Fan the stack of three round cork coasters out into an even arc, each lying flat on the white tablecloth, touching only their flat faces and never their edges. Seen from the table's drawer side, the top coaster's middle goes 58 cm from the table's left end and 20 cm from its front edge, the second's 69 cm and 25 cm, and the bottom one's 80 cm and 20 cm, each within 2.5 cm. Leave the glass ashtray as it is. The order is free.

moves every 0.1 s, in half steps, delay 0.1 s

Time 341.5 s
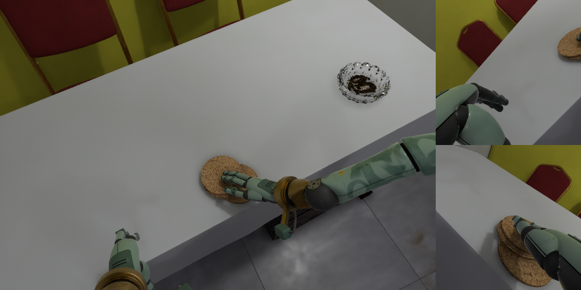C560 R505666304473595482435496576025t547587562i522620581m506629585e579597299 L457636269500600500545500411081t513510603i518411604m503410605e463555208

R505512506m489489510
hold
hold
hold
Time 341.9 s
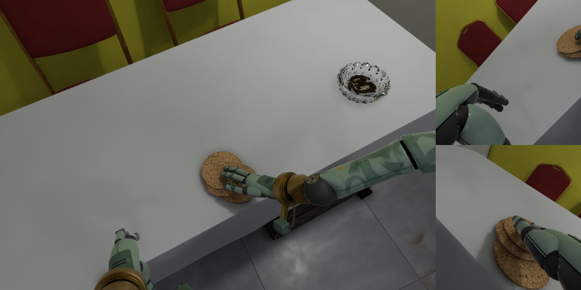C560 R505666305473595482435496576025t547587562i522620581m502630584e579597299 L457636269500600500545500411081t513510603i518411604m503410605e463555208

Rm493487512
R506512495m494487512
R510490493
R515462492m495486513
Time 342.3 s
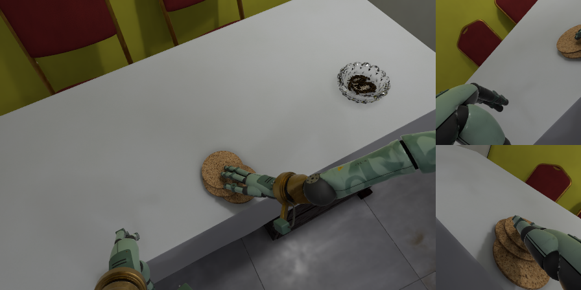C560 R505665305473595482435496576025t547587562i522620581m501629585e579597299 L457636269500600500545500411081t513510603i518411604m503410605e463555207

R524474488m496489510 L502500499
R532508482m501499502
R525528484m504506495
R513536491m502505495
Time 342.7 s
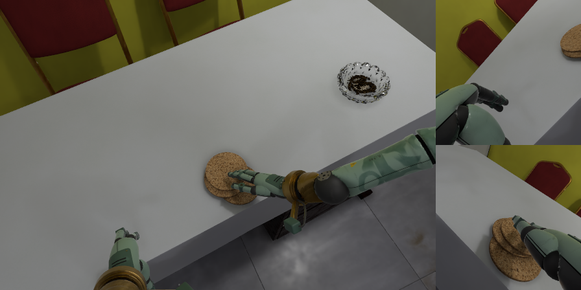C560 R510663303474595480435499576023t547587562i522620581m501625590e584594298 L457635269500600500545500411081t513510603i518411604m503410605e463555207

R500530500m502503497
R490520505m500499501
R484512506m499496504
R482508503m498494507
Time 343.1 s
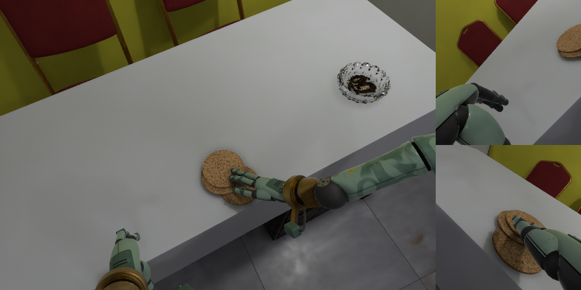C560 R509666304474595481436498577027t547587562i522620581m506633581e582597298 L457636269500600500545500411081t513510603i518411604m503410605e463555208

R485508502m497494507
R485508502m496493507
R485508502m495493507
R483510501m495492508
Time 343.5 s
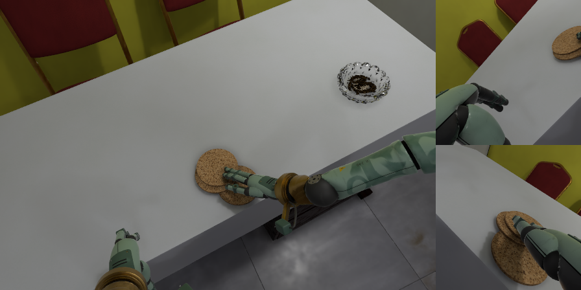C560 R505666305474595481436497577026t547587562i522620581m506631583e579597299 L457635269500600500545500411081t513510603i518411604m503410605e463555207

R485510502m495492508
R485510502m495491507
R483508501m495491507
R484506499m495492506
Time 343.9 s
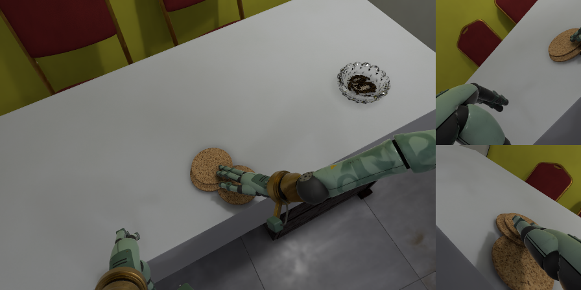C560 R501666306474595482436497577025t547587562i522620581m504630583e575597298 L457636269500600500545500411081t513510603i518411604m503410605e463555208

R485504500m495492506
R487502501
R487502501m498494505e470488496
R485504500m499495505e468490495
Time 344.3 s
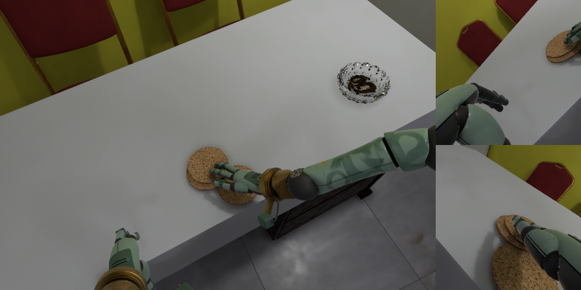C560 R498666307474595481436498577024t547587562i522620581m501628584e571595298 L457636269500600500545500411081t513510603i518411604m503410605e463555207

R485506502m500495506
R485506502
R485506502m501495506
R485506502m501495506
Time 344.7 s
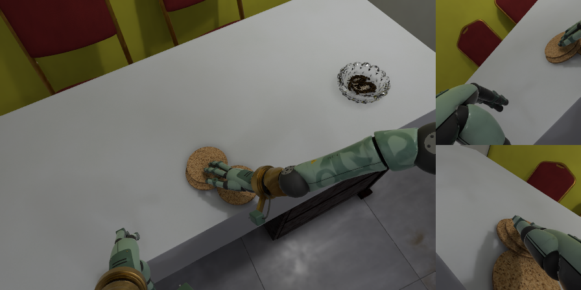C560 R495666308474595481436498577024t547587562i522620581m501628584e568595297 L457636269500600500545500411081t513510603i518411604m503410605e462555207

R488504499m501495507
hold
hold
Rm500494507
hold
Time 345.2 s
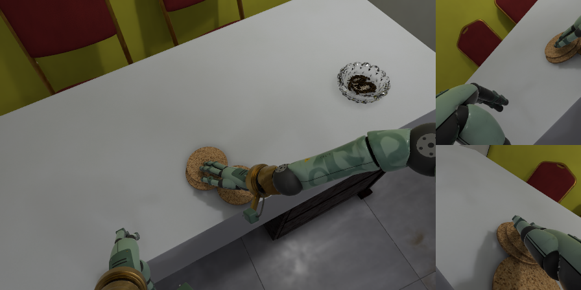C560 R493665309474595481436498577024t547587562i522620581m503628586e565594297 L457636269500600500545500411081t513510603i518411604m503410605e462555207

R507484491m501495506
R510454486m501496504
R526450468m501500501
R547466445m500504496
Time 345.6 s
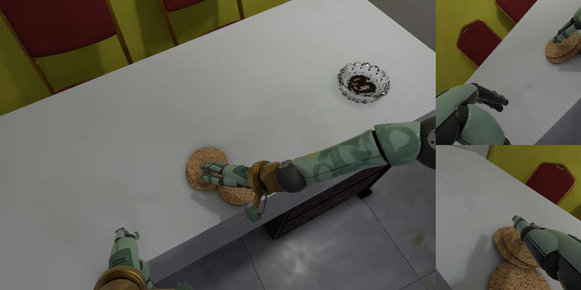C560 R495658306475595480436500577022t547587562i522620581m504624591e569588296 L457636269500600500545500411081t513510603i518411604m503410605e462555207

R559484432m500504495
R562498430m500503496
R550516443
R532536459
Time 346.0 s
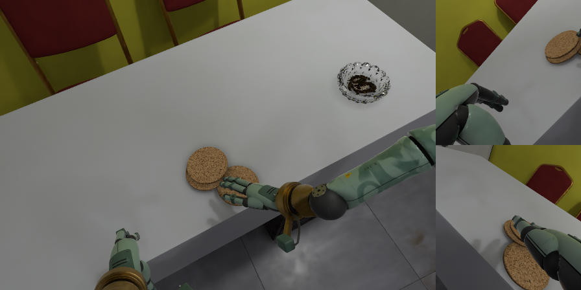C560 R507657292475595480436499577024t547587562i522620581m504628586e580589298 L457635269500600500545500411081t513510603i518411604m503410605e462555207

R517532478
R507514491
hold
hold
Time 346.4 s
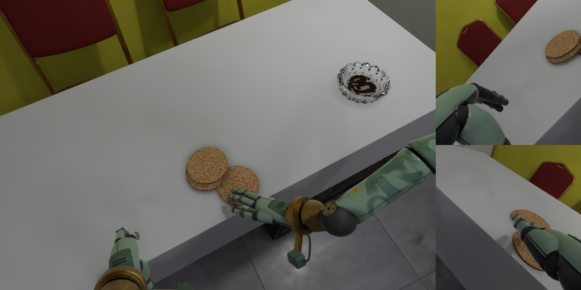C560 R509662290475595479436500577024t547587562i522620581m504628586e581593298 L457636269500600500545500411081t513510603i518411604m503410605e462555207

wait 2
R502500499
hold
R503500497
hold
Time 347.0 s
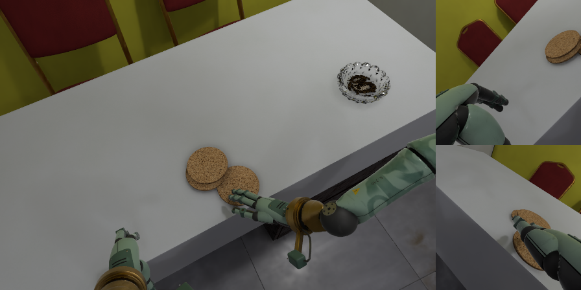C560 R509661290475595479436500577024t547587562i522620581m504628586e581593298 L457636269500600500545500411081t513510603i518411604m503410605e462555207

hold
R501522496
R499540496
R501540498
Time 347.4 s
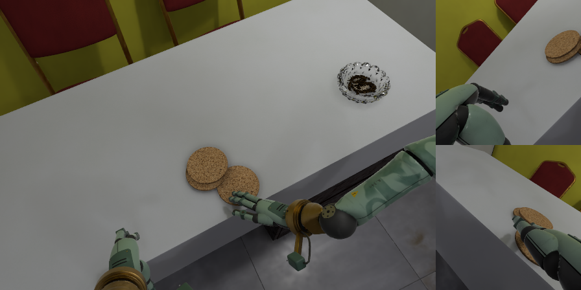C560 R509666289475595479436500577024t547587562i522620581m504628586e580597299 L457636269500600500545500411081t513510603i518411604m503410605e462555207

R504530501
R512518510m499499501
R519510520m497498503
R523506528m496496505
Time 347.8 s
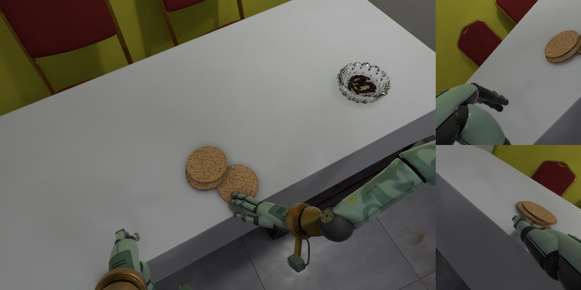C560 R511669291474595480435498576026t547587562i522620581m508633581e582600299 L457636269500600500545500411081t513510603i518411604m503410605e462555207

R525504530m496495507e521486498
R526504532m495496506e520486497
R526504534m492495506e520486497
R525504545e518492497
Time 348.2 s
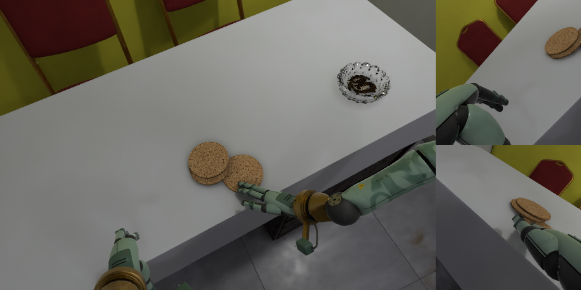C560 R516669298474595480435498576027t547587562i522620581m509633581e587598298 L457636269500600500545500411081t513510603i518411604m503410605e463555207

R525504557m491494507e518494497
R521506564m492493508e502486499
R514506568m492493508e483478501
R507506571m491493508e463478504
